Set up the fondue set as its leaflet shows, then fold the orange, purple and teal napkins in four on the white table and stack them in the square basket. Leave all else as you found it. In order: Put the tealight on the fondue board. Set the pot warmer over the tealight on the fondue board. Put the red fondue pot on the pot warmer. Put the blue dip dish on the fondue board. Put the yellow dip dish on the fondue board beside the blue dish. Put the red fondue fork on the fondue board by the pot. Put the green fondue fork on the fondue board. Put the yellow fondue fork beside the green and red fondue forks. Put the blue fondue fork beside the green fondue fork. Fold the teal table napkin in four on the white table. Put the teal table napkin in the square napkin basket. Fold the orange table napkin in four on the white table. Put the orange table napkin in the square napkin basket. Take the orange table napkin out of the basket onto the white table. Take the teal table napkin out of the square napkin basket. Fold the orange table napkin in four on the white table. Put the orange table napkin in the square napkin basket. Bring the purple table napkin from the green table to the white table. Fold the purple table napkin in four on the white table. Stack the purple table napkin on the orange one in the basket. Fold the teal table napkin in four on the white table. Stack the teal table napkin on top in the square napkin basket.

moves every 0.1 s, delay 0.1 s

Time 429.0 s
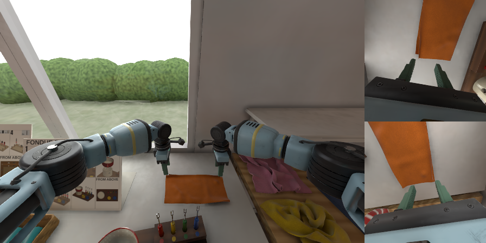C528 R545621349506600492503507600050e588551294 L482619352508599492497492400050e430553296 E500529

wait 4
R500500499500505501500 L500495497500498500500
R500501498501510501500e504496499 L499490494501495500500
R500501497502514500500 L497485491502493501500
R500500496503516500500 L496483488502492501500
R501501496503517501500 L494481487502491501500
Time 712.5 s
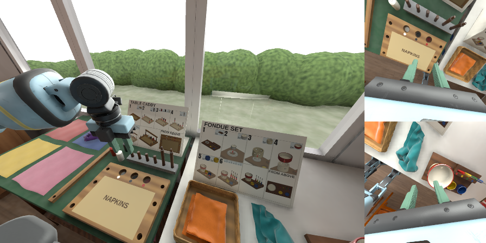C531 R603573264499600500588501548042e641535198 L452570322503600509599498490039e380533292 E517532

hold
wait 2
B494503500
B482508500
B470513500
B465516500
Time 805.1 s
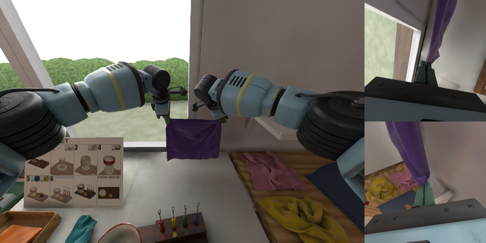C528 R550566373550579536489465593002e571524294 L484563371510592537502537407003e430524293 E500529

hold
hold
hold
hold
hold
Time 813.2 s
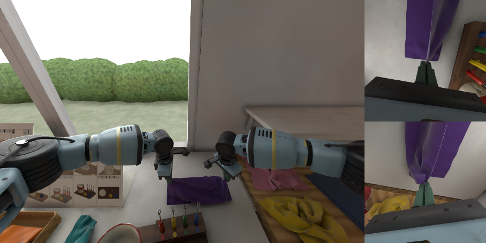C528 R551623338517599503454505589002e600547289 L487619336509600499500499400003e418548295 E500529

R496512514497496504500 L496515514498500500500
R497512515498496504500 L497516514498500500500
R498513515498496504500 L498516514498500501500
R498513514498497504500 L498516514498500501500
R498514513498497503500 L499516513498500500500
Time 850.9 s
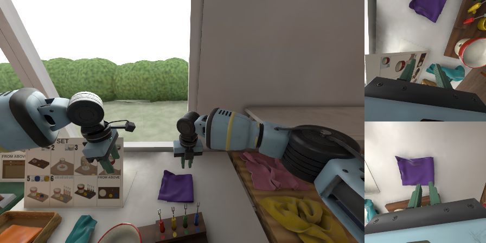C528 R505604340496600502599504513018e573542297 L441580323500600510514510401048e381528271 E500529

R524483495500494499500 L509500504500518501500e506498505
R525483495500493499500 L511500505500518502500
R527486493501492499500e525490493 L514504505499518502500
R529485492501491499505e527488491 L518506506499518502500
R530485491501491499500 L522508507499518502500
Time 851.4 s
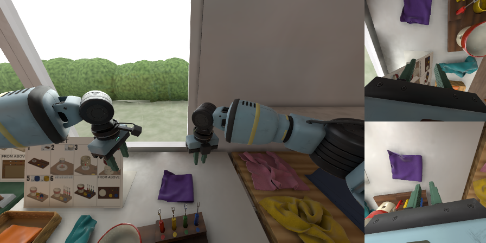C528 R520594337498600504597501526021e586536293 L447580325500600509476509403048e386527275 E500529

R530486489501491499503 L525510508499518502500
R530486488501491499500 L528512509499518502500
R530487488501491499500 L530514509499518502500
R530489488500491498500 L531515509499518502500
R529490487500491498505 L531516509499518502500e529506516
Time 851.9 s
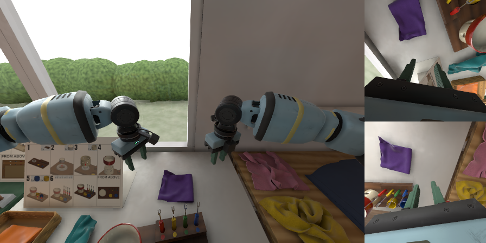C528 R536586331499600506591498542029e602532287 L461585330498600507444505417048e398529284 E500529

R526491487501491499500 L530516509499518502500e529505514
R524492487501491499500 L530517508499518501500e529507513
R523495487501492499500 L530518508499518501500
R522496488500493499500 L530520508499519501500
R521497488500494499500 L530522507499518501500
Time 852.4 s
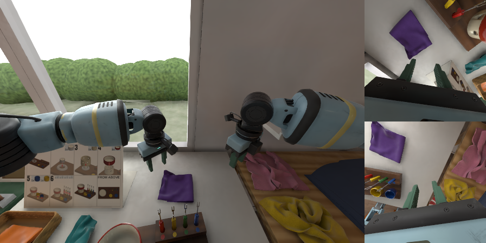C528 R550582325500600509582495557034e615532278 L478595335497600505420501441048e414534292 E500529

R519497488500494500503e517497484 L530524506499518501500
R518497488500495500500e517497484 L529527505499517501500
R517497488500495499500e515500486 L528527505500516501500
R515498489500495499500 L528528504500516501500
R514497490501495500500 L527528504499516501500
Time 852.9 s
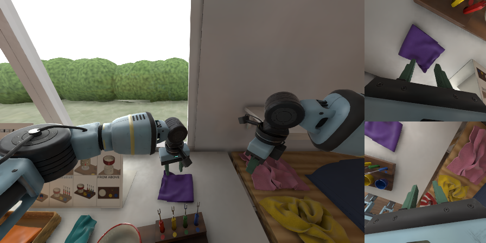C528 R560580318500600509576494565037e624531270 L494608338496600504405498470048e430542296 E500529

R513499490501495500500 L527530504499516501500e534517500
R511499490500496499503 L526528503500514501500
R508500492500497499500 L520521502500511501500
R504501495500498500500 L513516501500507500500
R502500498 L506507502500504500500
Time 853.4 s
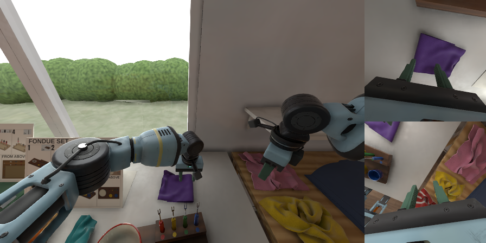C528 R567579313500599510570493571040e629533264 L507623340495600504400495496048e447552296 E500529

hold
hold
hold
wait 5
L501505500
L501510500
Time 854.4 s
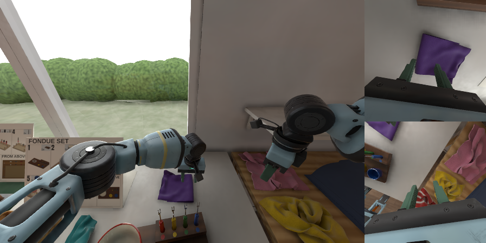C528 R567579312500599510570493571040e630533263 L508625340495600504400495500048e449553296 E500529

L502514500
L502516500
L502518500
L502519500
L501518500
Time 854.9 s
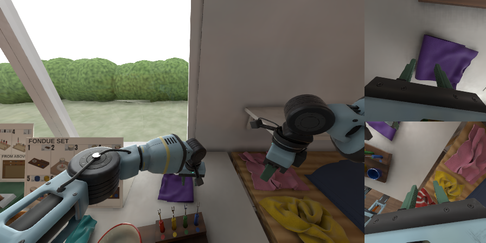C528 R567579312500599510570493571040e630533263 L509632340495600504400495500048e452558295 E500529

L500517500
L500514500
L500509500
L500504500
L500504500
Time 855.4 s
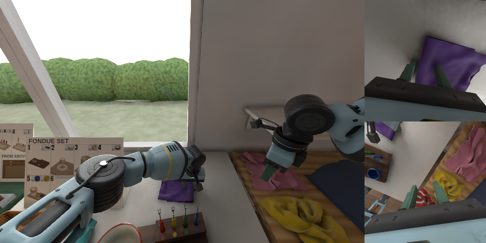C528 R567579312500599510570493571040e630533263 L510639340495600504400495500048e453563294 E500529

R500500501
hold
L500504500500500500494
L498504500
L496504500500500501492e499497501
L494503500
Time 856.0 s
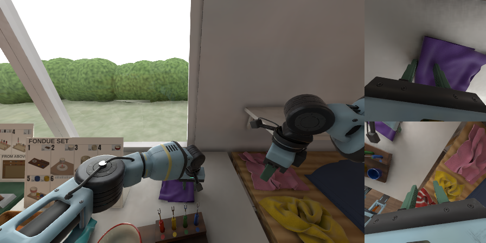C528 R567579313500599510570493571040e630533263 L510640341496600504400496500042e453563294 E500529

L494503500500499501492
L493504500
L495504500500500501494
L495504500
L496504500500500500494
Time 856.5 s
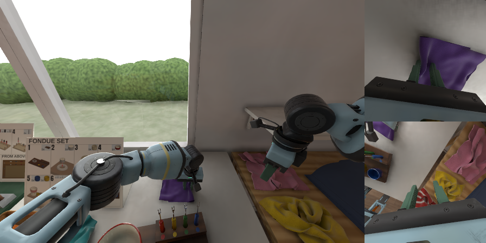C528 R567579312500599510570493571040e630533263 L508639340495600504400495499023e452561295 E500529

L495504500
L495504500500500500494
L495504500
L496505500500500500494
L495505500500500500494
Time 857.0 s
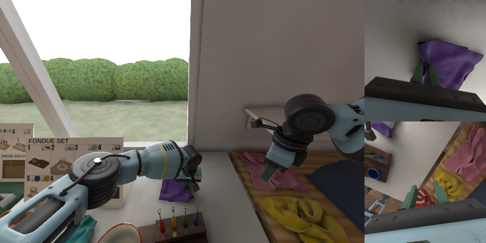C528 R567579312500599510570493571040e630533263 L506639340495600504400495499007e450561295 E500529

L495505500
hold
hold
L497505500
hold
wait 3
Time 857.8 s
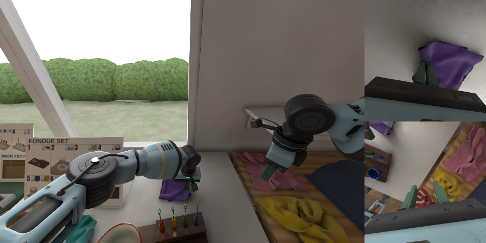C528 R567579312500599510570493571040e630533263 L505639340495600504400495499005e448561295 E500529

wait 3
L497498500
L496492500
L496483501
L496477500500500500495
L495475500
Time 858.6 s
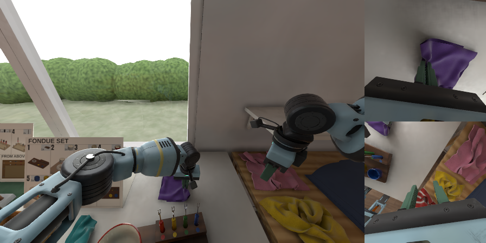C528 R567579312500599510570493571040e630533263 L504634340495600504400495499003e446559296 E500529

L494476500
L492477500500500499500
L491477500e485483501
L490477499
L491477499
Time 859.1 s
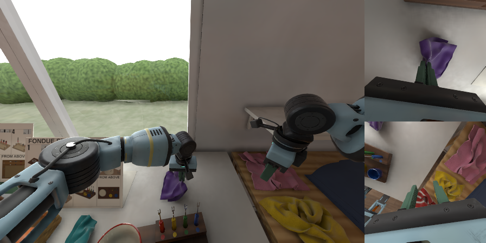C528 R567579312500599510570493571040e630533263 L500621340496600504400496499003e440551297 E500529

L491478499499500499500
L491477499
L490477498500499499500
L492477497500498499500
L492477498500497499500e489484498
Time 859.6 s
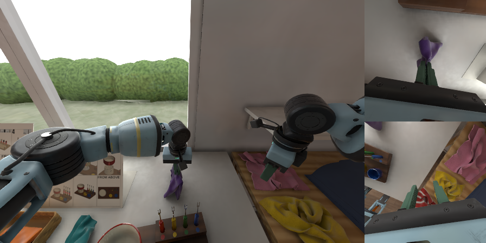C528 R567579312500599510570493571040e630533263 L495609339498600504400498498003e432544297 E500529

L492477498500497500500
L492476498500497499500
L492477497500497499500
L492477497500497499500
L493478498500497499500
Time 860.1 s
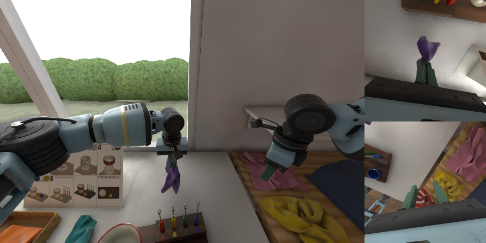C528 R567579312500599510570493571040e630533263 L491596338499600505400499493003e426537295 E500529

L495483498500498499500
L497489498500498500500
L498495499
L499498500
hold
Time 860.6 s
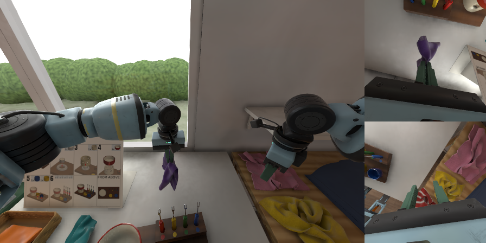C528 R567579312500599510570493571040e630533263 L488589337500600505401500489003e423533294 E500529

hold
hold
hold
hold
hold
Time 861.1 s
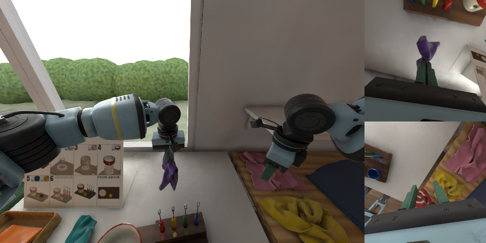C528 R567579312500599510570493571040e630533263 L488589337500600505401500490003e423533294 E500529

hold
hold
hold
hold
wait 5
L496497498501497500500
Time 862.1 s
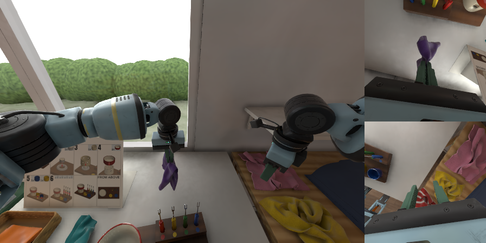C528 R567579312500599510570493571040e630533263 L488589337500600505401500490003e423533294 E500529

L492494496501493499500
L487491494500489499500e486490495
L485489493500486499500e484490494
L485488493501485499500e483493494
L485490492500486499500e484494494
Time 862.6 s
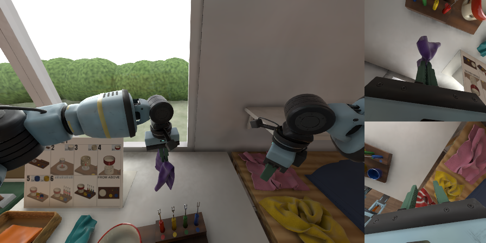C528 R567579312500599510570493571040e630533263 L483585334500600506404502472003e417530292 E500529

L484490492500486500500
L484491492500485500500
L484493493501485499500
L485492493501486499500
L485493492500486499500
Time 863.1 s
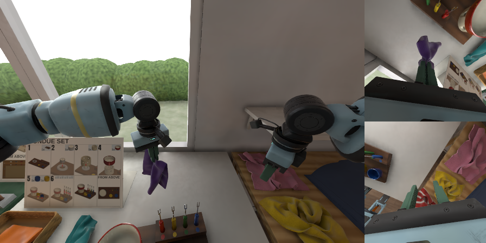C528 R567580313500599510570493571040e630533263 L474581330500600507415504448003e408527289 E500529

L485494492500486499500
L485495493500486499500
L486496493500486500500e488493491
L486497493500485500500
L485497492500485499500
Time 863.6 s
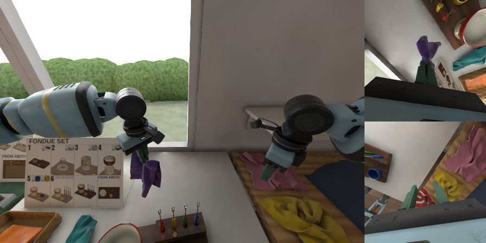C528 R567580313500599510570493571040e630533263 L467578326500600508432506427003e400525285 E500529

L485499492499486499500
L486498493499486499500
L486497493500486499500
L486497492500486499500
L486498492499486499500
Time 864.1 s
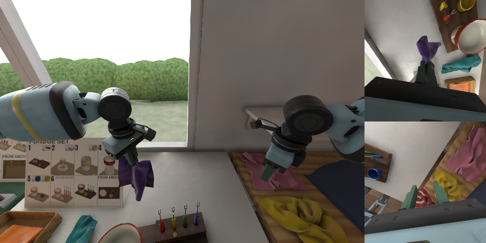C528 R567580313500599510570493571040e630533263 L459577322500600507454507412003e393525280 E500529

L486499493499486500500
L486499493499485500500
L486499493500485499500e488498489
L486499492500486499500e488496488
L487499492499486499500
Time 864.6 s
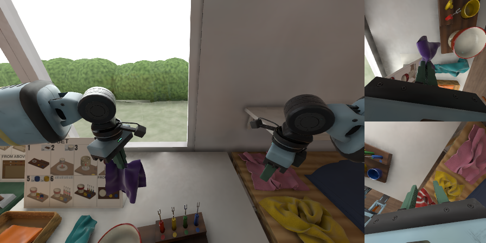C528 R567579312500600510570493571040e630532262 L451576318500600506479506402003e386523275 E500529

L490498495500489499500
L493501497500493500500
L497500499
hold
hold
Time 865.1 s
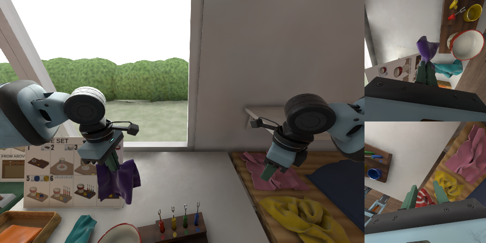C528 R567579312500599510570493571040e630533263 L447575316500600506493506400003e382523271 E500529

L500500500
hold
hold
hold
hold
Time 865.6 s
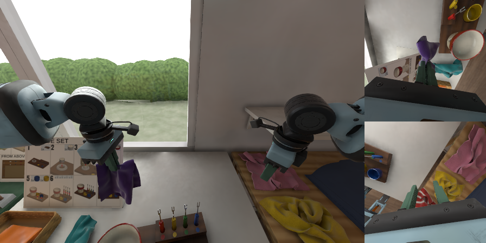C528 R567579312500599510570493571040e630533263 L447575316500600506493506400003e383523271 E500529

L500500500500499500500
hold
hold
hold
hold
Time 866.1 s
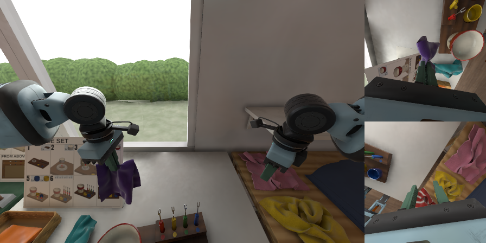C528 R567579312500599510570493571040e630533263 L447575316500600506494506400003e383523271 E500529

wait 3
L495500497500496500500
L489501493499492499500
L483502490499489499500
L480502489499486500500
L480502489499485500500
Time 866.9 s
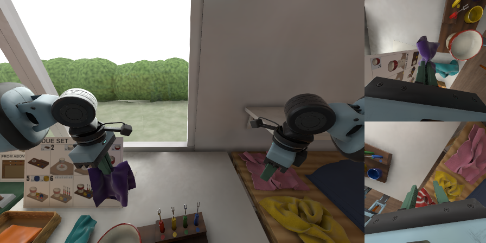C528 R567579312500599510570493571040e630533263 L442576312500600505506505400003e379524268 E500529

L481502489499485499500
L481503489499485499500
L480503489499484500500
L480504488499484500500
L481504489500485500500e487503481
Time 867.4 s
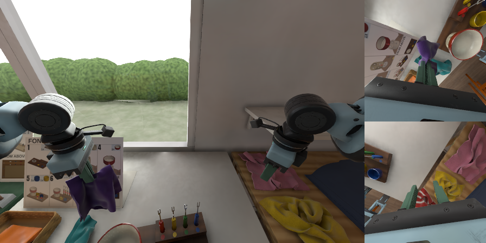C528 R567579312500599510570493571040e630533263 L431577306500600504535503406003e371528259 E500529

L482504489500485500500
L482503489499485499500
L482504489498485499500
L482504489499485499500
L483504489499485498500
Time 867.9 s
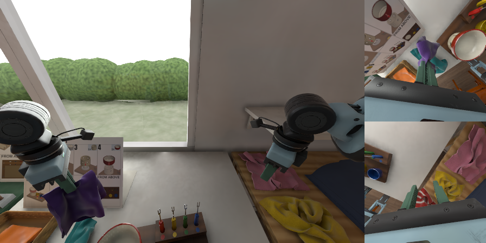C528 R567579312500599510570493571040e630533263 L422579300501600502559501420003e365531249 E500529

L483504489499485498500
L483504489498485498500
L484504489498485498500
L484505490499485498500
L484506490499485498500
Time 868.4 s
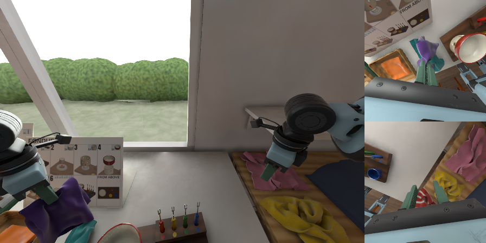C528 R567579312500599510570493571040e630533263 L412582294505600501579497439003e359536239 E500529

L484506489498485498500
L484506489498485498500
L484507490499485498500
L484508491499486498500
L484509491498486498500
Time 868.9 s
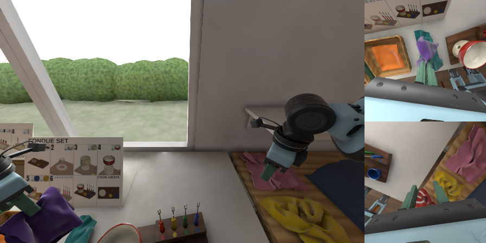C528 R567579312500599510570493571040e630533263 L404585289509600500593492464003e356542227 E500529

L484511490498485498500
L485514490498486496500
L485517491498487495500
L486519491498488495500
L487519492499489496500
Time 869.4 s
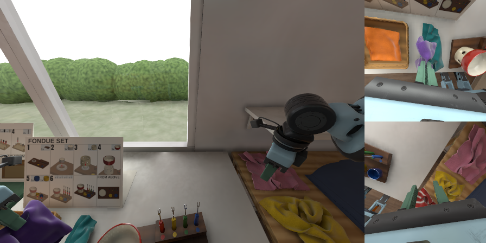C528 R567579312500599510570493571040e630533263 L395593284516599499598484489003e355548216 E500529

L490516494499491497500
L494510497499494498500
L497505499
hold
hold
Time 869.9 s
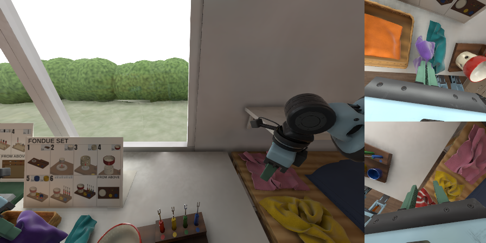C528 R567579312500599510570493571040e630533263 L392599282520598500598480500003e355551209 E500529

hold
hold
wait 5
E504501
E522507
E552516
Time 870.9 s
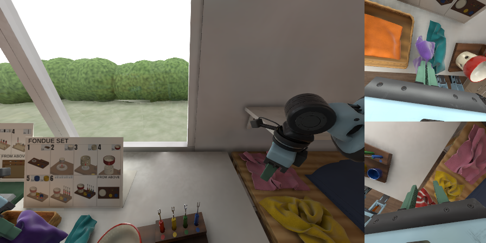C528 R567579312500599510570493571040e630533262 L392599282520598500598480500003e355551210 E500529

E586527
E616537
E633542
E635543
E622539
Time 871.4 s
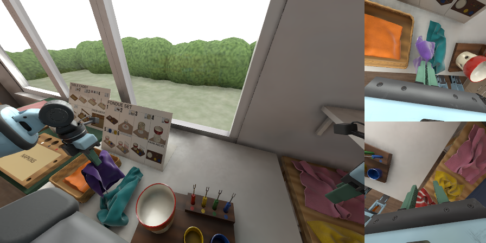C536 R599575276504599509594493534040e634529204 L428595326518598491588480457003e363547277 E526537

E596530
E560519
hold
hold
hold
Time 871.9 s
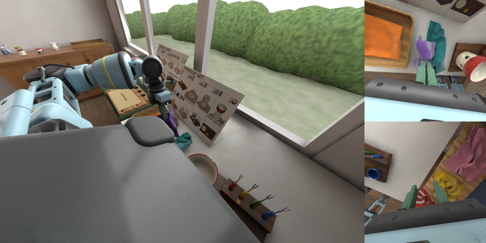C545 R611572227508599506599493486040e608526147 L482592351512598484558480421003e402544337 E554546

hold
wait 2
L499504502
L498509504499500499500
L496512507
L495514508499499499500e497505496
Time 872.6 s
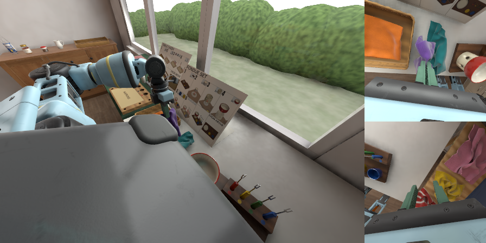C545 R611572226508599506599493485040e607525146 L483594352512598483557480420003e403544338 E554546

L494514510498499499500e497506497
L493512512498500498500
L491511513
L490510512499500499500
L490510512498500499500
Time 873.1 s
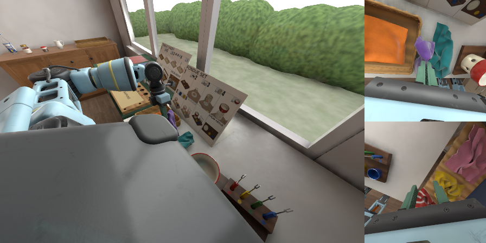C545 R611572226508599506599493485040e607526146 L480601357514597481557476421003e402546337 E554546

L491510513498500499500
L491510513499500499500
L491510513499500499500
L491511513499499499500
L491511513499500499500
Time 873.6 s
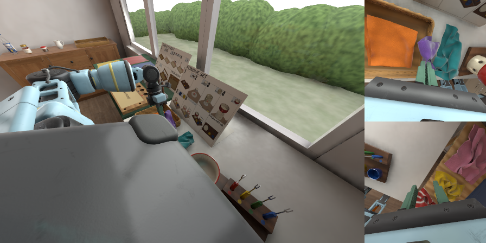C545 R611572226508599506599493485040e607526146 L474606364516596478556472422003e401547336 E554546

L491510512
L491510512499500500500
L491510513
L491510514
L490510513
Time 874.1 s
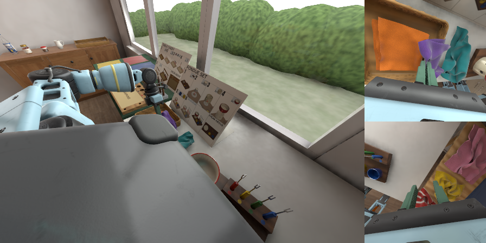C545 R611572226508599506599493485040e607526146 L470612371517596476556470422003e401546337 E554546

L490510513
L490510514
L491509514501500500500
L490509514502500501500
L490509513503500502500
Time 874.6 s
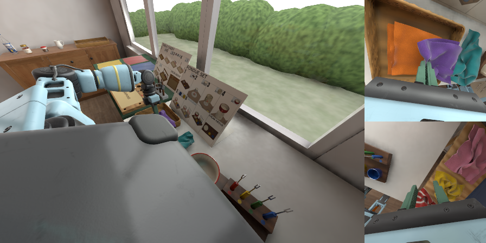C545 R611572226508599506599493485040e607526146 L464617379517596476556471422003e403545338 E554546

L492508510
L495505507
L498502504
hold
hold
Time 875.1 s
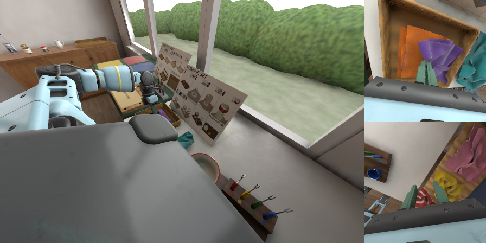C545 R611572226508599506599493485040e607526146 L461620383515597479556474422003e404545339 E554546

hold
L498502503501499501500
L497504507502499502500
L495506510503500502500
L494507512504500502500
L493508512504500503500
